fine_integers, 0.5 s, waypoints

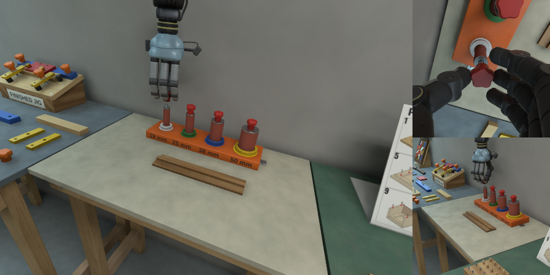R 707 -202 165, 0 -1 -100, -100 -8 0, 26, tips 0 -24 175, 30 18 177, 0 25 179, -30 19 177. Camera 49 -370 384, 87 2 -49, 9 -99 12
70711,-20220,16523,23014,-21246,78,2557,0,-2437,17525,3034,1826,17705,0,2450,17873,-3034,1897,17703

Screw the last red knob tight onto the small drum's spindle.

70874,-20086,14900,23010,-21249,103,1061,0,-1939,17391,3034,1862,17696,0,1594,17643,-3034,1937,17694
